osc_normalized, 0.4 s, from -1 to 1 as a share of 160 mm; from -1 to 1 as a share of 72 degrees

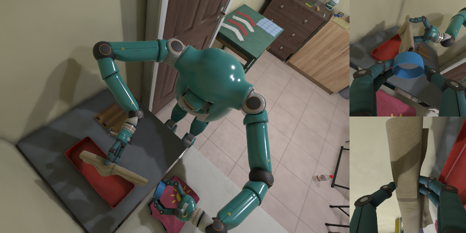R 636 -126 199, 97 23 -11, -10 -4 -99, 43, tips 0 -32 145, 12 28 147, -12 29 147. L 598 114 201, 0 -90 -43, -91 -18 38, 57, tips 0 39 146, 12 -35 146, -12 -34 147. Base. Camera 692 68 924, -49 -13 -86, -56 81 20

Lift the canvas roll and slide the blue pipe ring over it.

[0.000, 0.000, 0.000, 0.000, 0.000, 0.000, 0.55, 0.000, 0.000, 0.000, 0.000, 0.000, 0.000, 0.000, 0.000, 0.000, 0.011, -0.037, -0.084, -0.061, -0.012, 0.000, 0.33, 0.000, 0.000, 0.000, 0.000, 0.000, 0.000, 0.000, 0.000, 0.000, 0.000, 0.000, 0.000]
